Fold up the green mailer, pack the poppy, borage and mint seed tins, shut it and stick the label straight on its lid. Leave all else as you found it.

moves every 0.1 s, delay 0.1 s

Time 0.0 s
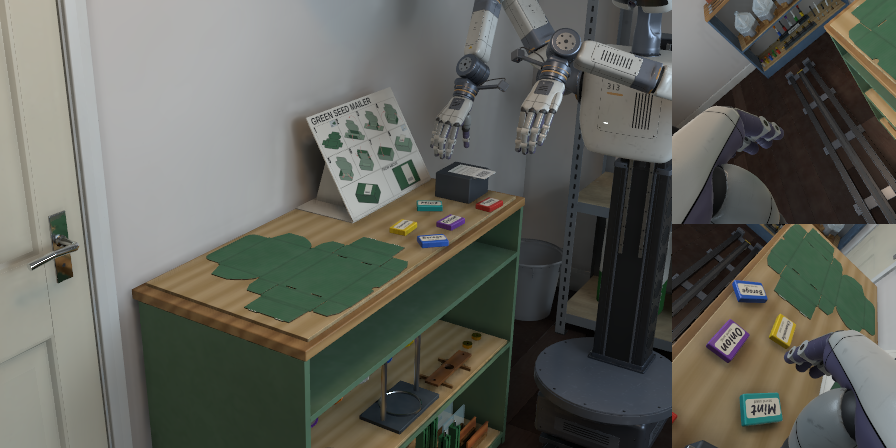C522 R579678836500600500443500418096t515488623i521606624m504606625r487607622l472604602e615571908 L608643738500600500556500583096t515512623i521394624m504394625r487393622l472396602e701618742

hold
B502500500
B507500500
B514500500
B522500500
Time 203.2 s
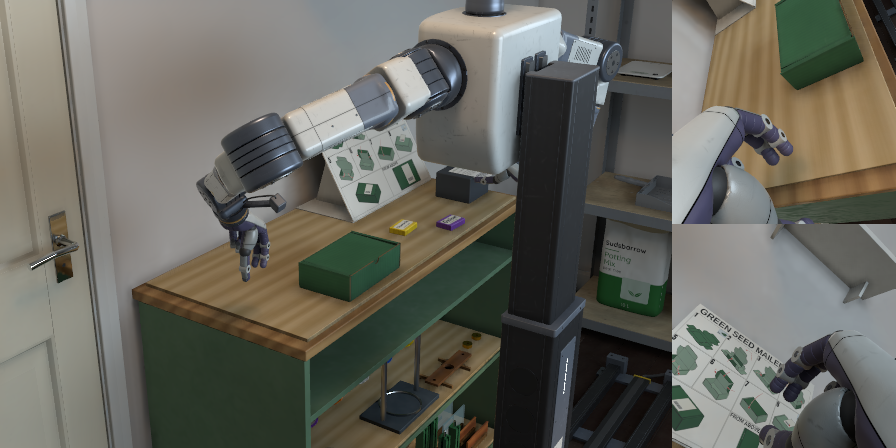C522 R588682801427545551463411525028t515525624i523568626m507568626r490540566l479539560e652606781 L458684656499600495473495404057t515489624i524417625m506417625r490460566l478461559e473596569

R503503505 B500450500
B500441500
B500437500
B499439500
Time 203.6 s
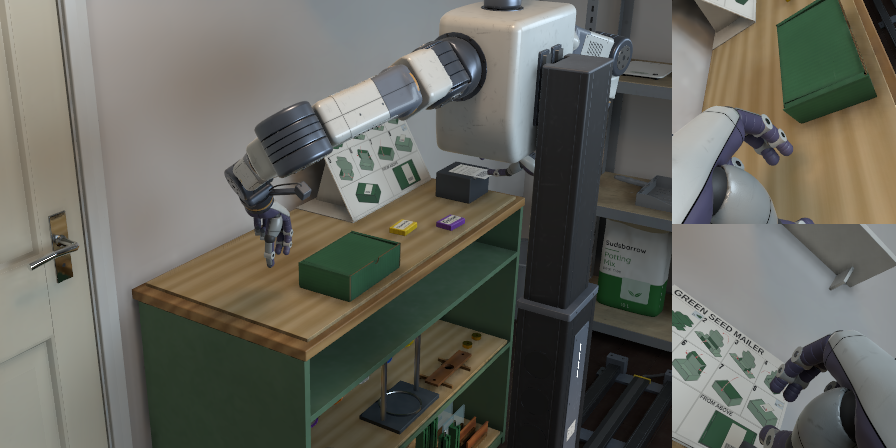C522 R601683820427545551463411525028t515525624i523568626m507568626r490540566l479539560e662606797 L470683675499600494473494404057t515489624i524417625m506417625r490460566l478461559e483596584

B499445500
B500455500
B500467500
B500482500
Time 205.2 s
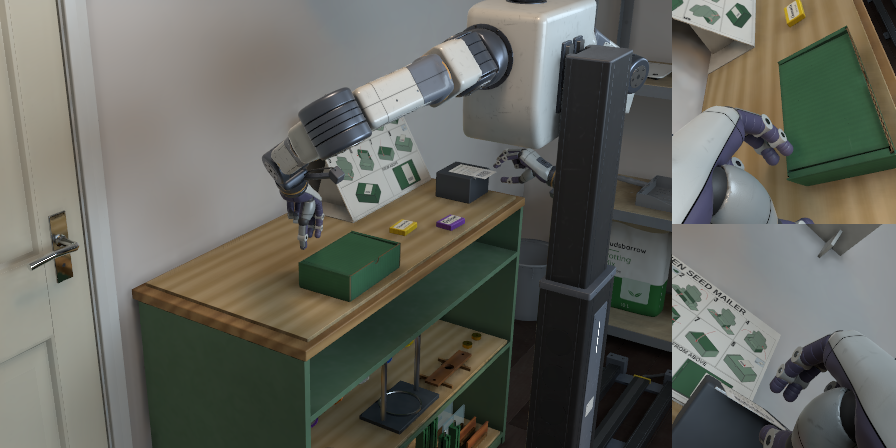C522 R612698843426546549462411526028t515525624i523568626m507568626r490540566l479539560e678620813 L484683694499600494473494404057t515489624i524417625m506417625r490460566l478461559e499596607

R485504510
R487500507
R492499505
hold
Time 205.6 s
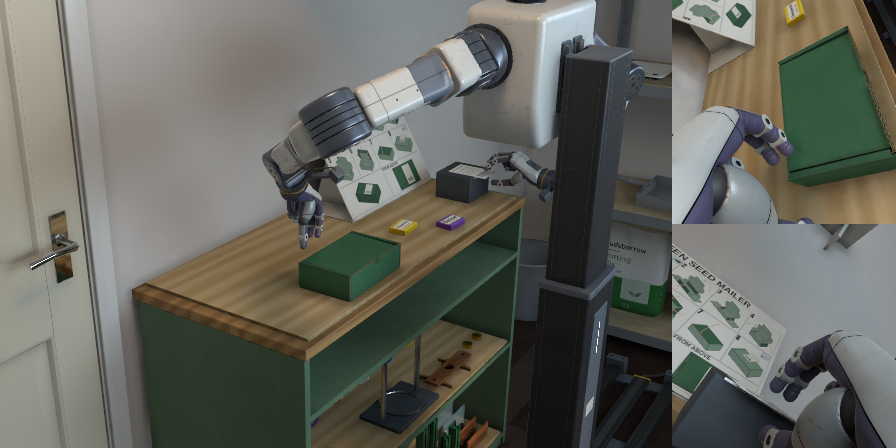C522 R606700847426546549462411526028t515525624i523568626m507568626r490540566l479539560e676624812 L484683695499600494473494404057t515489624i524417625m506417625r490460566l478461559e499596607

hold
hold
hold
Rt500506500i500493500m500494500
hold
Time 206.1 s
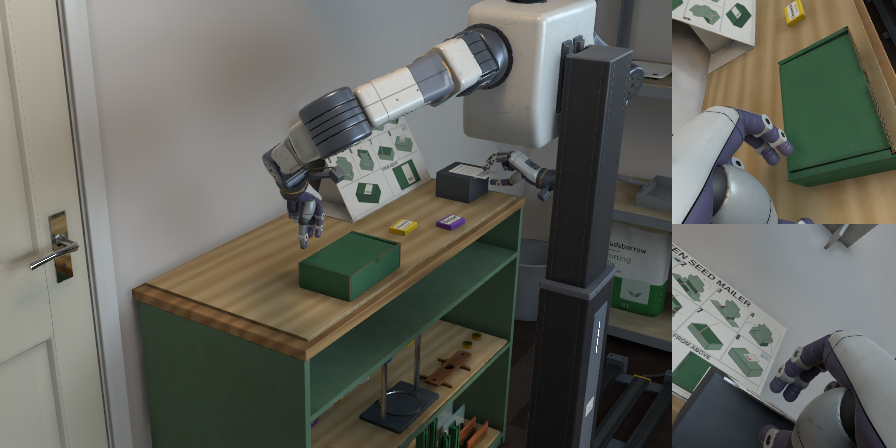C522 R606700847426546549462411526028t515525624i523568626m507568626r490540566l479539560e676624812 L484683695499600494473494404057t515489624i524417625m506417625r490460566l478461559e499596607

Ri500493500m500494500
Rt500505500i500493500m500494500
Rt500504500i500493500m500494500
Rt500504500i500493499m500494500
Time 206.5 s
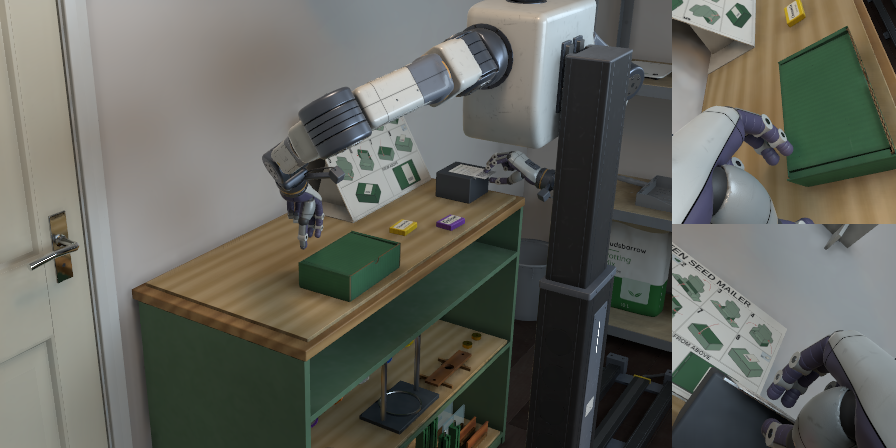C522 R606700847426546549462411526013t515532624i524559626m507560626r490540566l479539560e676624812 L484683695499600494473494404057t515489624i524417625m506417625r490460566l478461559e499596607

Rt500505500i500493499m500494500
Rt500505500m500494500
Rt500505500i500499500m500495500
Rt500505500m500499499
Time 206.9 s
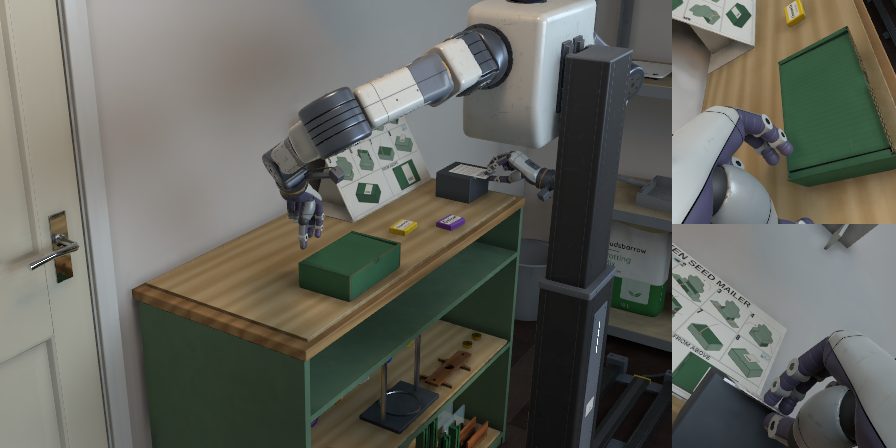C522 R606700847426546549462411526002t515537625i524553626m507554626r490540566l479539560e676624812 L484683695499600494473494404057t515489624i524417625m506417625r490460566l478461559e499596607

Rt500506500
Rt500505498i499495499m499495498l500500499
Rt501509496i498492497m499492497r500500497l501500498
Rl501500497
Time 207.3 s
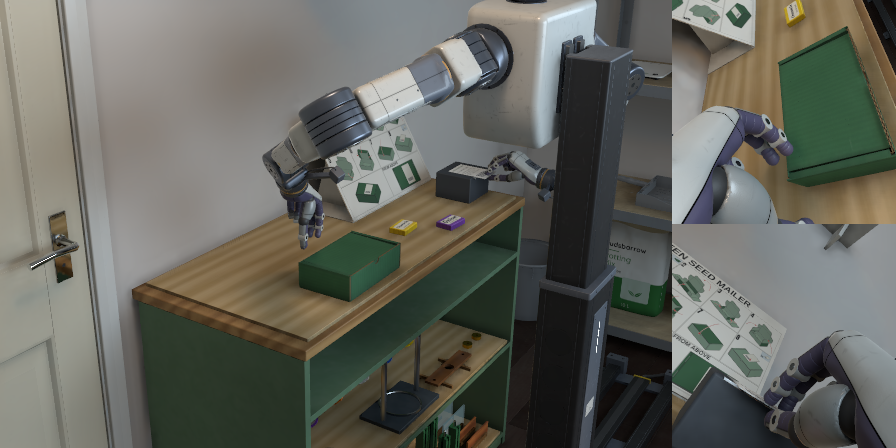C522 R606700847426546549462411526001t515538625i524553626m507554626r490540566l479539559e676624812 L484683695499600494473494404057t515489624i524417625m506417625r490460566l478461559e499596607

Ri499495498r500500497
Rt501510497r500500497l501500497
Rr500500497
Rr500500497l500500498
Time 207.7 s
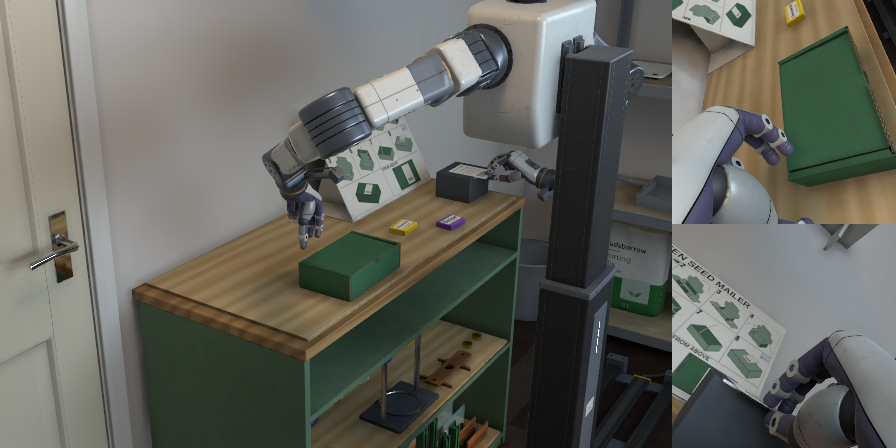C522 R606700847426546549462411526000t515538624i524552626m507552626r490540562l479539556e676624812 L484683695499600494473494404057t515489624i524417625m506417625r490460566l478461559e499596607

Rr500500497l500500498
hold
Rr500501497l500501498
hold
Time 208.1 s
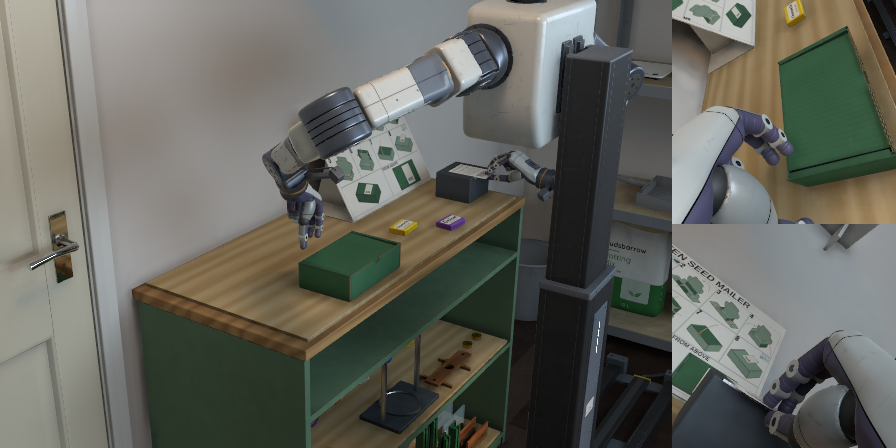C522 R606700847426546549462411526000t515538625i524552626m507553626r490540559l479539553e676624812 L484683695499600494473494404057t515489624i524417625m506417625r490460566l478461559e499596607

hold
R500492500 L501500502t500488500i500512500m501511500
R500483499m499494498r499501499l500501499 L501500504t500492500i500504500m500503500
R500476500 L501500504t500497500i500503500m500503500
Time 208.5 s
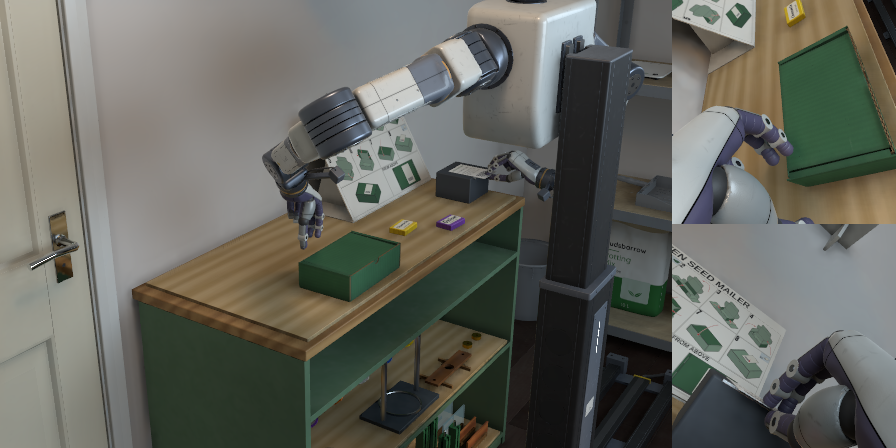C522 R606698847426546549462411526000t515539624i524552625m507552626r490541557l479540552e677621814 L484683695499600494473494404047t515484624i524423625m506422625r490460566l478461559e499596607

R501473499 Lt500497500i500505500m500504500
R500464499i499495498r500502499l500501499 Li500505500m500504500
R498458497 Li500505500m500504500
R491460488 Lt500495499i500503500m500502500
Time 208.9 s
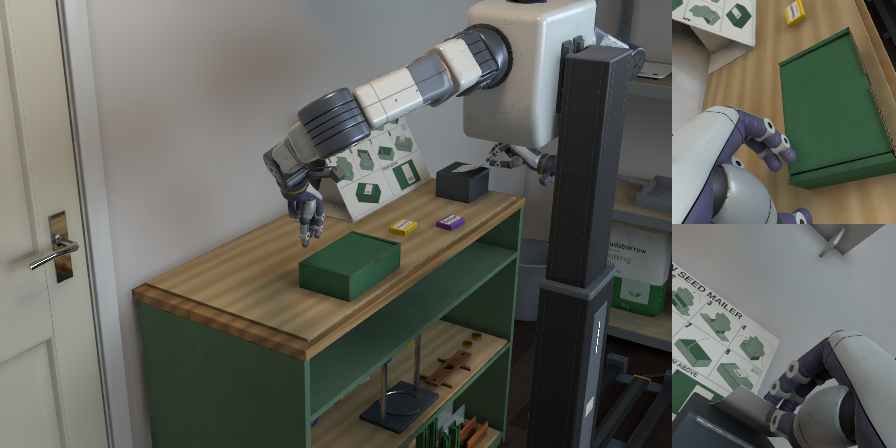C522 R606686847426546549461411526000t515540624i524551625m506551626r490543556l478541551e676607821 L484683696499600494473494404038t515480624i524427625m506426625r490460566l478461559e498596608

R483467477 Lt501484496i499508498m500508498r500500498l501499498
R475478465501499501500 Lt500496500i500502500m500502500r499500500l501500500
R470488457502499501500 Lt500489498i499506499m500506499r500500498l500500498
R468496453502499501500 Lt499508502i500496501m500497501r500500501l500500501
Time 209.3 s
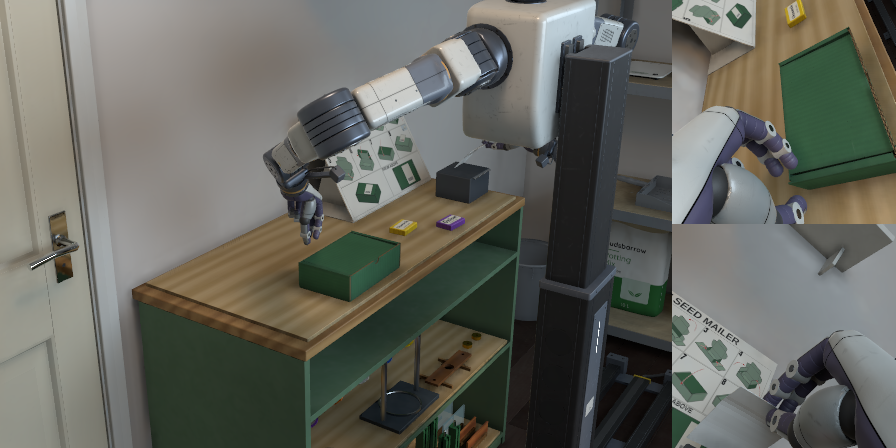C522 R599674836426546549461411525000t515540624i524551625m506551626r490543556l478542551e675602824 L484684696499600494473494404024t516471623i523432625m506431624r490460565l479461559e498596608

R467499453 Ll500500501
R467501454501499500500
R466502453502499500500
R466502451
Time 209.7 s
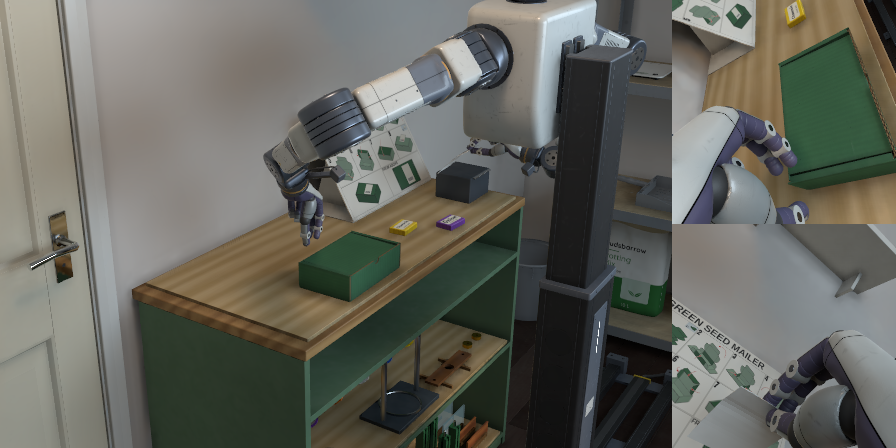C522 R587673820426545550462411524000t515540624i524551625m506551626r490543556l478542550e678612818 L484683696499600494473494404032t515476624i523430625m506429625r490460566l479461559e498596608

R467502452501498501500 L500500500
R467502453501498501500
R467502453502498500500
R466502452
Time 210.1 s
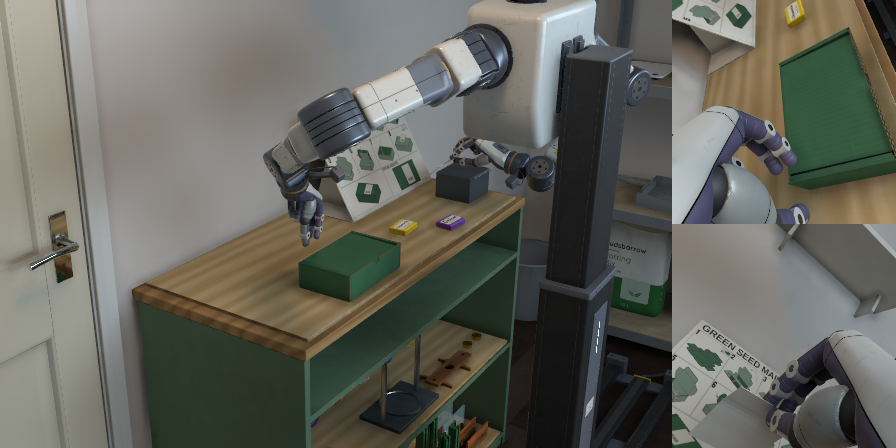C522 R572674798425543550462410521000t515540624i524551625m506551626r490543556l478542550e678633802 L484683696499600494473494404033t515477624i523429625m506429625r490460566l479461559e498596608

R466502452501499500500
R467503453501499500500
R466502452
R467502452501498500500
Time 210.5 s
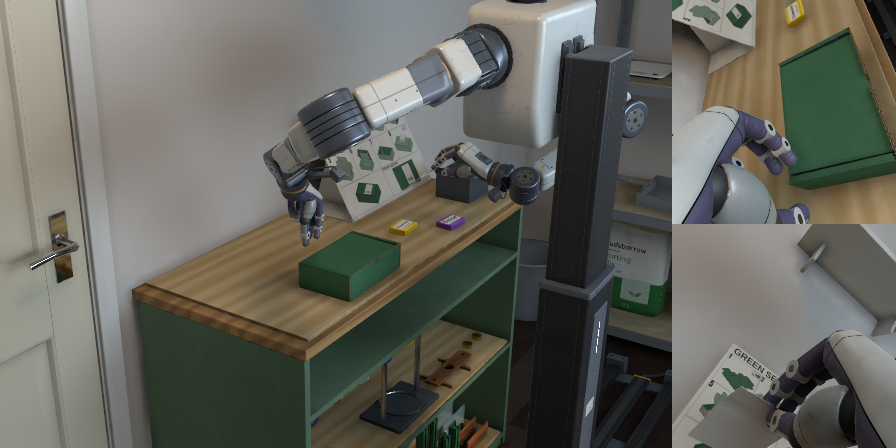C522 R559675779425542551462409518000t515540624i524551625m506551626r490543556l478542550e671649786 L484683696499600494473494404033t515477624i523429625m506429625r490460566l479461559e498596608

R466502452501498500500
R467502453502499500500
R467502453501499500500
R467502452501499500500
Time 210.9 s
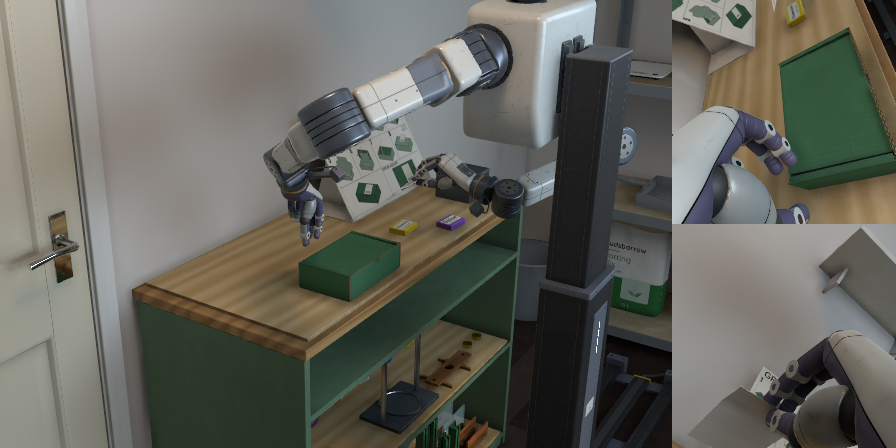C522 R547675762424541550462409516000t515540624i524551625m506551626r490543556l478542550e663657774 L484683696499600494473494404033t515477624i523429625m506429625r490460566l479461559e498596608

R467502453501498500500
R466501453
R466502453501499500500
R466502452502499500500e464508461
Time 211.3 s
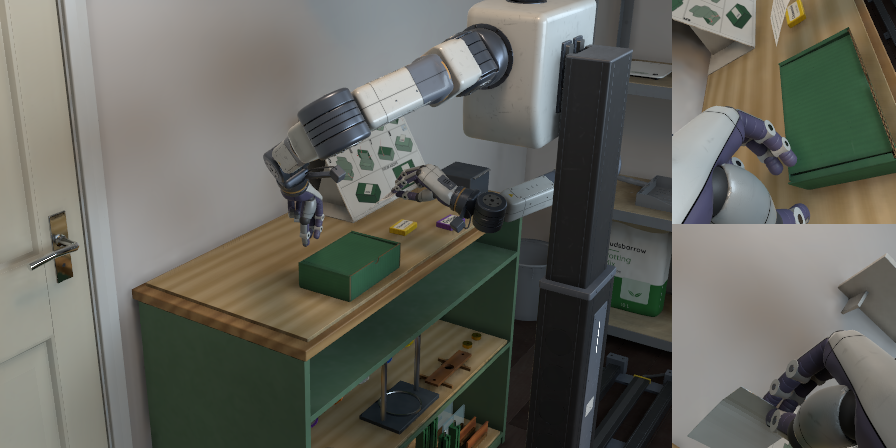C522 R532676740423540550462409514000t515540624i524551625m506551626r490543556l478542550e646666755 L484683696499600494473494404033t515477624i523429625m506429625r490460566l479461559e498596608

R468503454e465504463
R472507458e464503472
R478513468500499500500e464503488
R487520482e469504502
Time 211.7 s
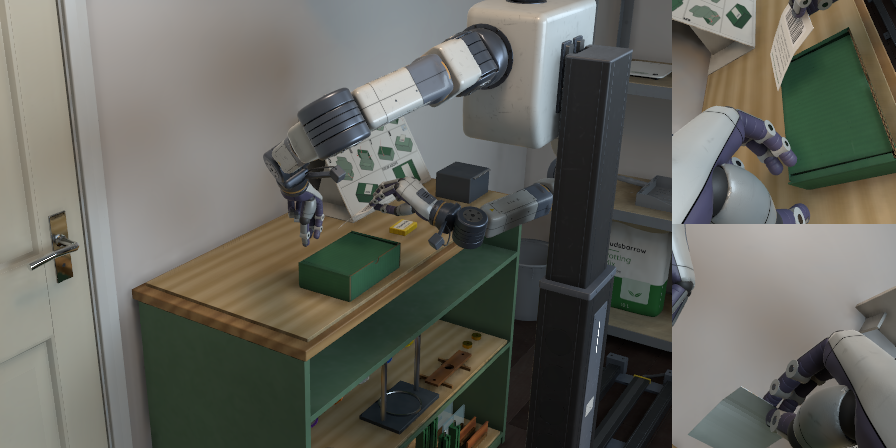C522 R519678722423539551462408512000t515540624i524551625m506551626r490543556l478542550e631668744 L484683696499600494473494404033t515477624i523429625m506429625r490460566l479461559e498596608

R494523493e477503509
R499518500
hold
hold
